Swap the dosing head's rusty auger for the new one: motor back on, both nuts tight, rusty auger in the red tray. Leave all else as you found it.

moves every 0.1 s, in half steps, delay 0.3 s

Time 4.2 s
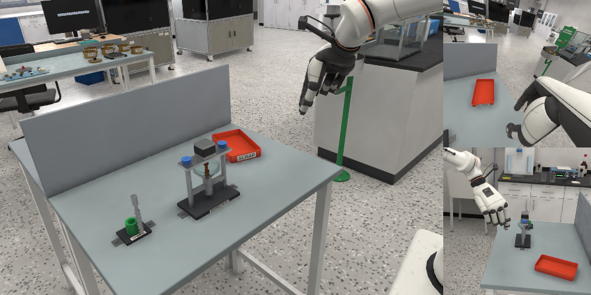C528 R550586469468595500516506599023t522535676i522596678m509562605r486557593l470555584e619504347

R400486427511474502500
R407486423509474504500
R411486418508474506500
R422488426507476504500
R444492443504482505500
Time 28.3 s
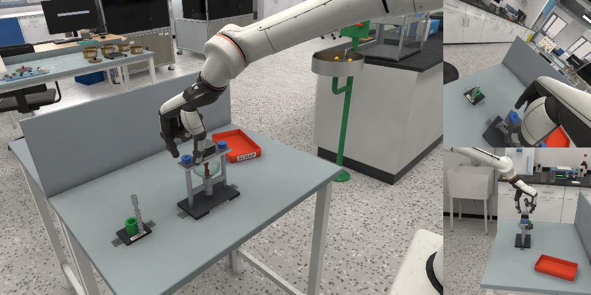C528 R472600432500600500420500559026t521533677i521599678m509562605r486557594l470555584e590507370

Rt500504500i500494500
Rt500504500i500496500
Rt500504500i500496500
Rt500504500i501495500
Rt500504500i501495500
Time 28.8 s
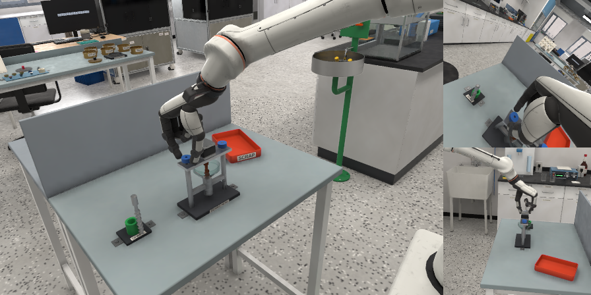C528 R472601432500600500420500559015t521539677i522590678m509562605r486557594l470555584e590507370

Rt500501500i500499500
Rt500507498i500494498m500500499r500500499l500500499
Rt501513496i502488496m500500495r500500496l501500496
Rt501518495i502483494r500500496
Rt501516495m500500495r500500496l501501496
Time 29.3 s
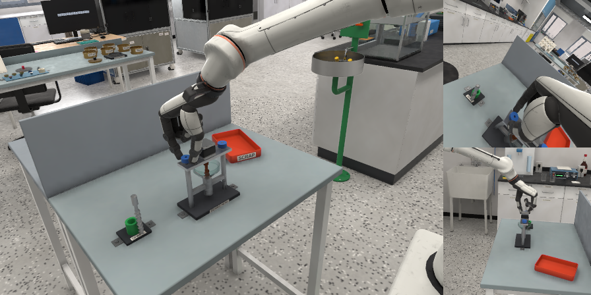C528 R472601432500600500420500559010t522543677i522587679m509562605r486557594l470555584e590507370

Rt501517495i502483494m500500496r500500496l501501496
Ri503484495m500500496r500501496
Rm500500496r500501496l500501497
Rm500500496r500501496l500501497
Rm500500496r500501496l500501497
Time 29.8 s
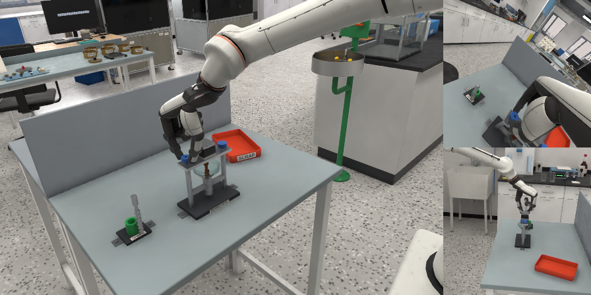C528 R472601432500600500420500559008t522545676i522585678m509562598r486557587l470556578e590507370

Rm500500496r500501497l500501497
R503494499m500500496r499501497l500501498
R503490499
Rm500502498r499502499l500501499
hold
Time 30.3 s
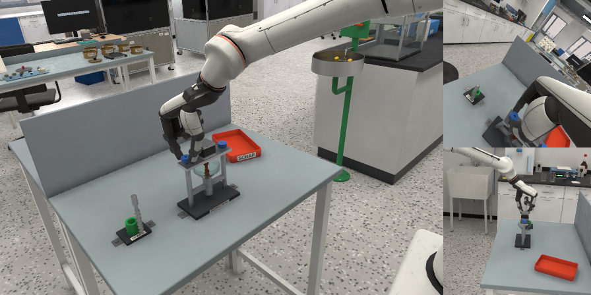C528 R472601432500600500420500559008t522545676i523585678m509562592r486558581l469558573e590507370

hold
R503488499r500502499
R503476495
R510468475500504500500
R517472451500508500500
R525486420500512500500
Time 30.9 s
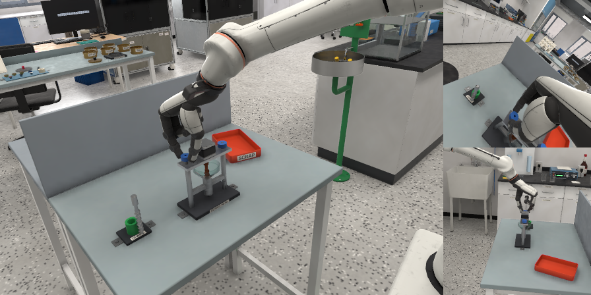C528 R472599432500600500420500559009t522545676i523586678m509564589r485560580l469559572e590507370

R529506404500516500500
R529530401501520498500
R526554411499522497500
R517582439498522499500
R511600466498520499500
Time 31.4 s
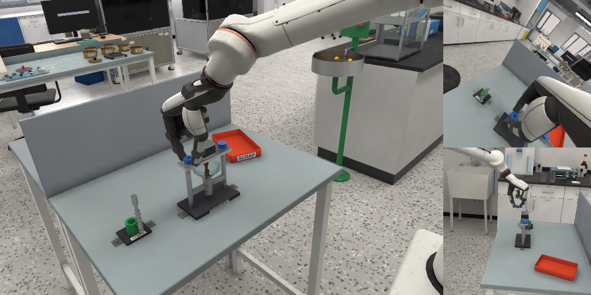C528 R476595416499600500425499566009t522545676i523586678m509564589r486561579l469559572e599505363

R507612486498518499500
R504610498498518499500
R503596499498516499500
R503578499500512500500
R503554499
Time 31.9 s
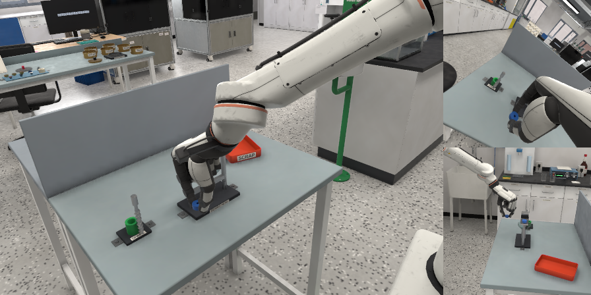C528 R480617402500600501440499580009t522545676i523586678m509564589r486561579l469559572e594505361

R503536499
R502516501
hold
hold
hold
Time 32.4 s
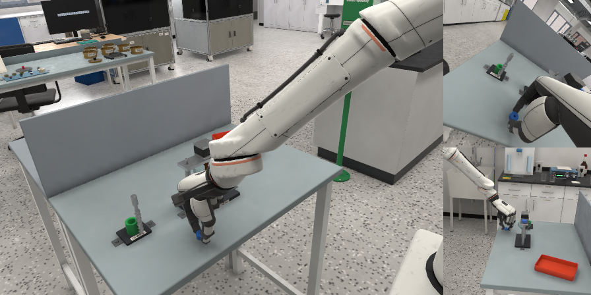C528 R480637402500600500447500585009t522545676i523586678m509564589r486561579l469559572e582509363

R504498501
R504502501
R503506499
R502506501
R502506501
R503506499
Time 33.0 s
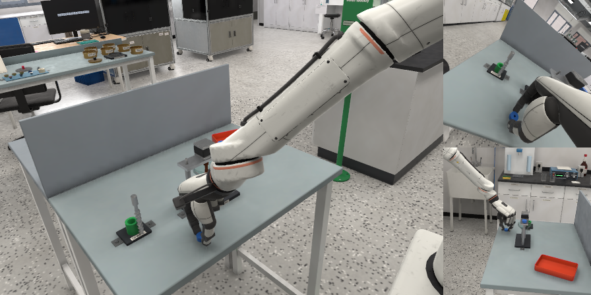C528 R480638402500600500447500585009t522545676i523586678m509564589r486561579l469559572e582509363

R503498499
hold
Rt502516496
hold
hold
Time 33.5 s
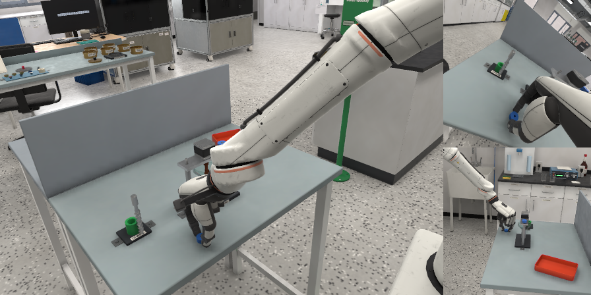C528 R480639402500600500447500585009t522545676i523586678m509564589r486561579l469559572e581509363

hold
Rt501512497i501488496
R502496501t500503499i500497499
Rt500499500i500501500
R502496501t500499500i501501500
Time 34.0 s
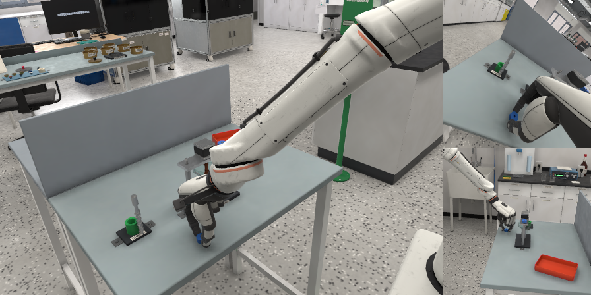C528 R480639402500600500447500585009t523545676i523585678m509564589r486561579l469559572e581509363

R503496499t500498500i500501500
R503492499500502500500t500498500i500502500
R504476501500504500500t500494500i499507500m500500503r500499502l500499502
R507456504500506500500t499492500i499511500m500498506r500496505l501498505
R516436516500508500500m500498511r500495506l502496506
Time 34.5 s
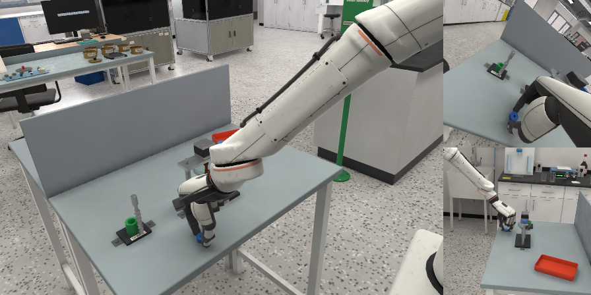C528 R480638402500600500447500585012t523542677i523588678m509564589r486561579l469559572e581509363

R530426530500512500500m500500507r500498508l501498507
R546422546500514500500m499502505r500500506
R558426557498514499500m500500503r500500503l500500505
R562426562498514499500m500500503r500500503
R562426562501514498500m500500503r500500503
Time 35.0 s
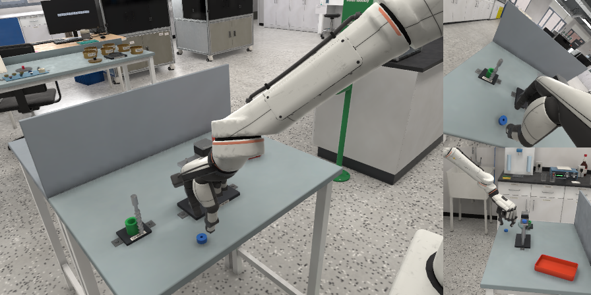C528 R483626405500600500453499588026t522534677i522599678m509563599r486557587l470556579e590506362

R564424563501514498500m500500503r500500503l501500501
R559428562501514498500
R549430570501516498500m500499502
R533436580501516498500
R495454589501516498500
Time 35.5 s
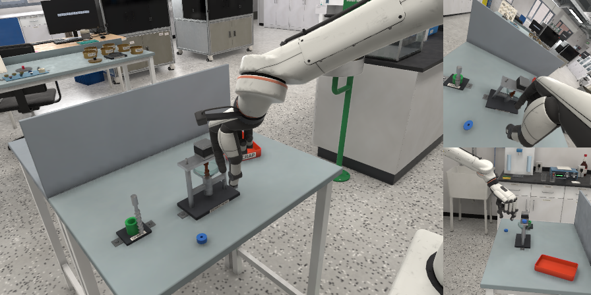C528 R500605421499600500465500594027t522533677i522600678m509563604r486557593l469555584e607503360

R459478588501516498500
R442500582502516497500
R445516567501512498500
R465530541503508499500
R487536515
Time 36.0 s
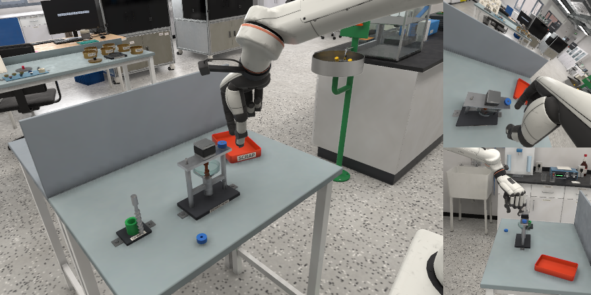C528 R503591442499600499479501598026t522533677i522600678m509562605r486557593l470555584e604504363

R499524502503500502500
hold
R502500501
hold
hold
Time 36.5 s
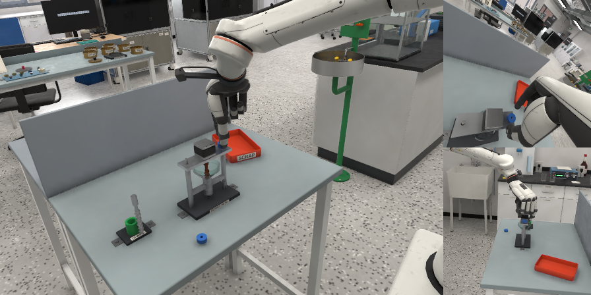C528 R495598451501600499485501599026t522533677i522600678m509562605r486557593l470555584e591507370

hold
R503504499t500505500i500495500
R503512499
R503516499i500495500
R503514499t500504500i500494500
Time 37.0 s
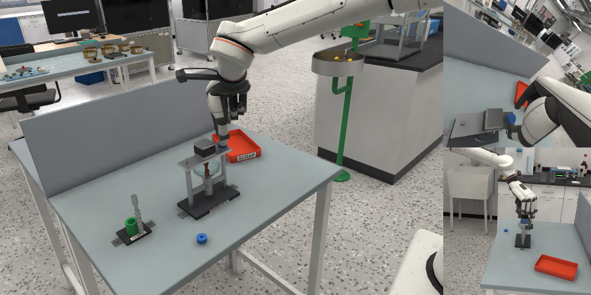C528 R495598452500600500485500599026t522534677i522600678m509562605r486557593l470555584e591507370

hold
R503500499t500504500i500494500
Rt500504500i500494500
Rt499504500i500494500
Rt499500500i500498500
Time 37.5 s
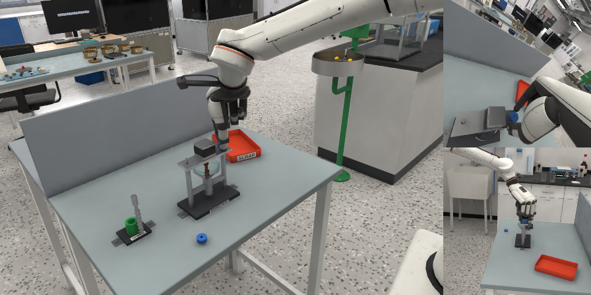C528 R495602452500600500485500599014t522541677i522591678m509562605r486557593l470555584e591507370

Rt500508498i501490497m500500498r500500499l500500499
Rt502518494i503481493m500499495r500500496l500500496
Rt502524492i504475490l501501496
Ri504476491m500500495r500500496l501501496
Rt502524492i504476491m500500495r500500496l501501496
Rr500501496
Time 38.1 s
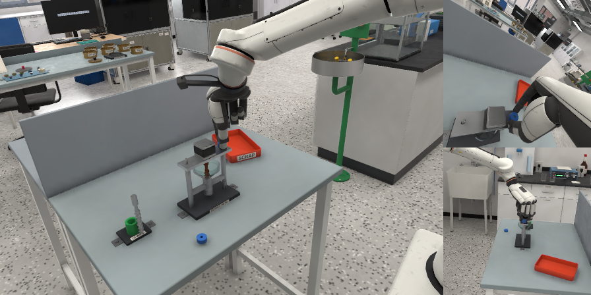C528 R495602452500600500485500599008t522544676i522585678m509562602r486557591l470556582e591507370

Rm500500496r500501496l500501497
Rm500500496r500501496l500501497
Rt501517495i503482494m500500496r500501496l500501497
R504496498500496500500t500510498i502489497m500500496r499501496l500501497
R504498498500470500500m500501496r499501497
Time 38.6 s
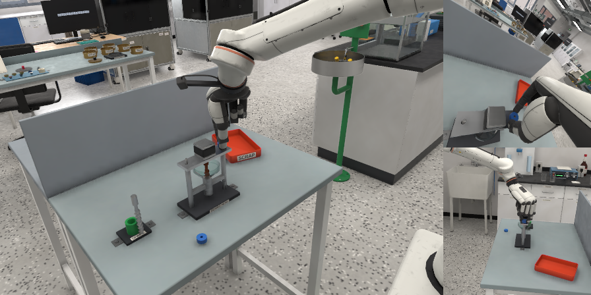C528 R495602452500600500485500599007t522545676i522585678m509562595r486557584l470557576e591507370

R504500498500444500500t500512497i502487496r499502498l500501498
R504500498499438502500t500515496i502484495m500502498l500501499
R504500501499446502500t501517495i503481494r500502499
R504500501499452502500t501519494i504478492
R504500501499454502500t501522493i504476491
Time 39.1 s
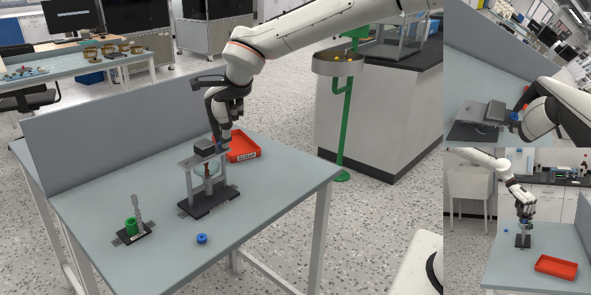C528 R495602451501600500459500591009t522545676i522586678m510563590r486559580l469559572e594506370

R504500501499456502500t501523493i504475491
R504500501499458502500
R504500501499458502500
R504500501499462502500
R504500501499478502500
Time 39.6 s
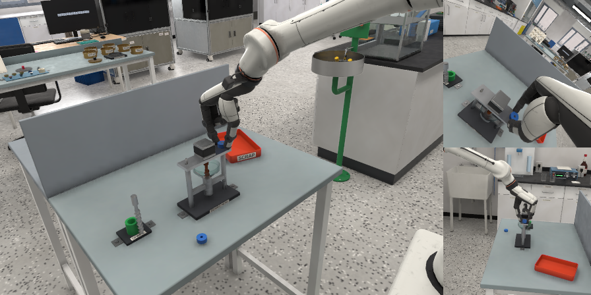C528 R495602451501600500424501565008t523545676i523586678m510564589r486560579l469560572e598505370

hold
hold
R504498501t501521494i503477492
Rt500509498i501490497
R506498502t500499500i500500499
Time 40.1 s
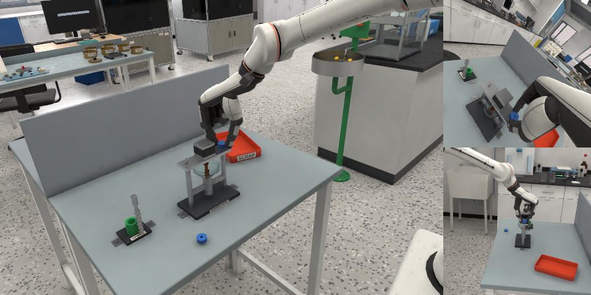C528 R495602451500600500412500548008t523545676i523586678m510564589r486560579l469560572e598506372

R509498504t500499500i500501500
R519498511t500498500i500501500
R530498516t500498500i500501500
R550498508t500496500i500501499
R557498495t499491500i499508499m500498507r500500504l501498505
R513498480t499488500i499511498m499497510r500498505l500498504
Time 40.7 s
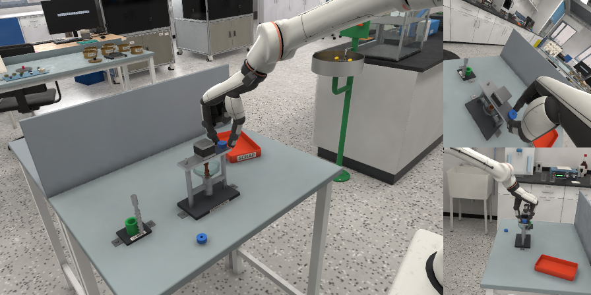C528 R497602453500600500412500548013t523543677i523591679m510564589r486560579l469560572e598506372

R465498469t499492500m499498511r500497510l501497508
R464500449i499506500m499500508r500499506l500500505
R481500436i502499501m500501506r500500505l500501504
R476498493i502493500r500500503l501500502
R466498557i502492500m500500502r500500503l501500502
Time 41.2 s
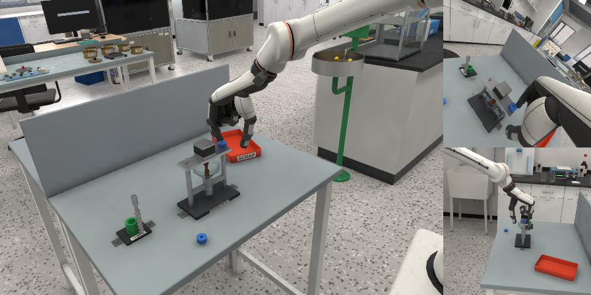C528 R500601450500600500412500548031t522532677i520607677m509561600r486558588l469556579e602505369

R516502562i500497500r500500503l500499502
R574500523r500499502l500499502
R545492487
R478496468502500501500l501499501
R464502449
